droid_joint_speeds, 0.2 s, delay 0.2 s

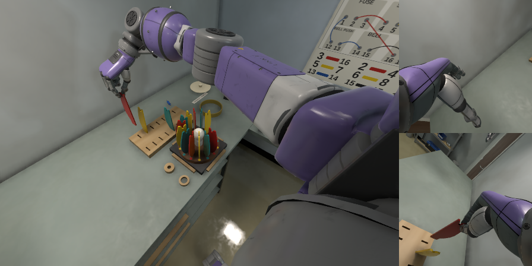R joints 103 23 -78 34 124 -79 -90, 635 -135 243, 16 15 -98, -7 99 14, 0, tips 15 40 124, 17 53 125, 6 44 67, -10 41 58. L joints 100 65 -46 119 76 -100 45, 448 271 412, 0 0 -100, -100 0 0, 96, tips 15 12 123, 21 -106 124, 4 -106 125, -13 -107 122. Torso joints 490. Base. Head -41 49. Camera 113 -50 559, 49 -42 -76, -65 -76 0

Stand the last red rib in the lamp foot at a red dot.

[0.24, 0.92, -0.03, 1.50, -0.33, 0.57, 1.49, 1.00, 0.000, 0.000, 0.000, 0.000, 0.000, 0.000, 0.000, 0.000, 0.000, 0.000, 0.000, 0.000, -0.01, 0.01, 0.00, -0.01, 0.00, 0.01, -0.01, 0.00, 0.000, 0.000, 0.000, 0.000, 0.000, 0.000, 0.000, 0.000, 0.000, 0.000, 0.000, 0.000, 0.000, 0.000, 0.000, 0.00, 0.00, 0.00]
